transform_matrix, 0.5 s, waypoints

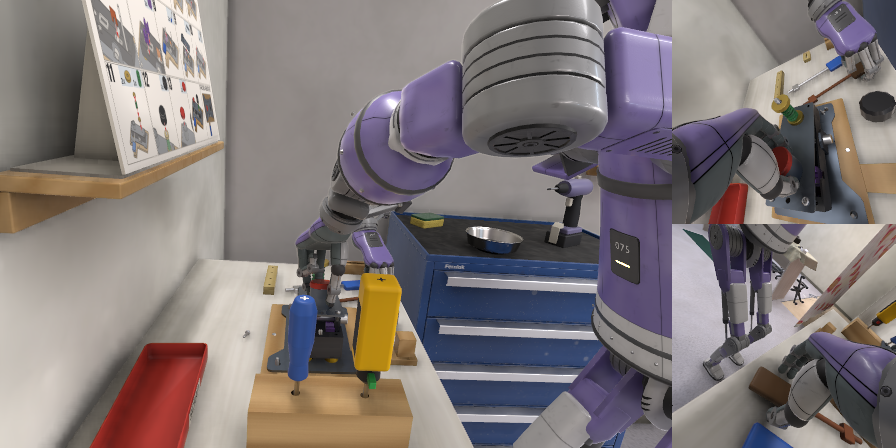R 310 -339 17, 0 0 -100, -28 96 0, 51, tips 15 14 124, 24 79 126, 6 80 125, -10 40 66. L 463 -121 113, 1 17 -99, -41 90 15, 30, tips 15 -22 124, 24 -67 126, 6 -68 125, -10 -43 56. Base. Camera 552 501 403, -16 -95 -26, -99 14 9
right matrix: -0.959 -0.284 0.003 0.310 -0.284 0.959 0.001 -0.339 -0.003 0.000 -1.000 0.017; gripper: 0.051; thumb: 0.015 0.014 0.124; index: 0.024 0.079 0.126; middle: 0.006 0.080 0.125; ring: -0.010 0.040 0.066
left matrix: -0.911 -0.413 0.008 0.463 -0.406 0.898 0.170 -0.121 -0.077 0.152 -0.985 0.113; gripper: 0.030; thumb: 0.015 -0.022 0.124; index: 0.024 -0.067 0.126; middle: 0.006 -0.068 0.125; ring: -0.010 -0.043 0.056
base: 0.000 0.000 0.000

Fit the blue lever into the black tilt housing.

right matrix: -0.968 -0.251 0.005 0.329 -0.251 0.968 0.000 -0.361 -0.005 -0.001 -1.000 0.056; gripper: 0.053; thumb: 0.015 0.013 0.124; index: 0.024 0.080 0.126; middle: 0.006 0.081 0.125
left matrix: -0.911 -0.412 0.008 0.462 -0.405 0.898 0.170 -0.121 -0.077 0.151 -0.985 0.114; gripper: 0.015; thumb: 0.016 -0.041 0.119; index: 0.022 -0.056 0.123; middle: 0.006 -0.058 0.121
